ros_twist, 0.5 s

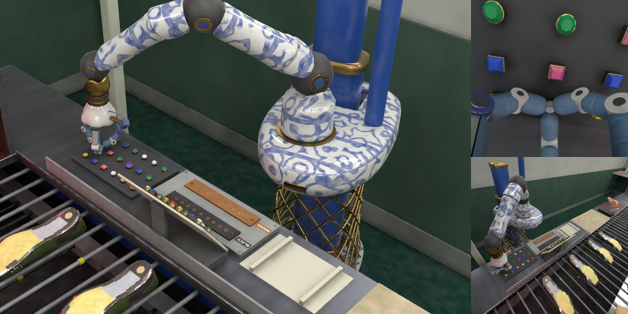R 302 -493 6, -1 -5 -100, 77 -63 2, 9, tips 0 -12 133, 11 6 133, -11 6 132. Base. Camera 1563 471 1068, -75 -34 -57, -42 91 2

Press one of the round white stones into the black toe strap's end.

twist: {linear: {x: 0.029, y: 0.081, z: 0.059}, angular: {x: 0.01, y: 0.01, z: 0.00}}
gripper: {position: 0.000}
thumb: {thumb_x: 0.000, thumb_y: 0.003, thumb_z: -0.002}
index: {index_x: -0.004, index_y: -0.004, index_z: -0.005}
middle: {middle_x: 0.005, middle_y: -0.003, middle_z: -0.003}
cmd_vel: {linear: {x: 0.000, y: 0.000}, angular: {z: 0.000}}
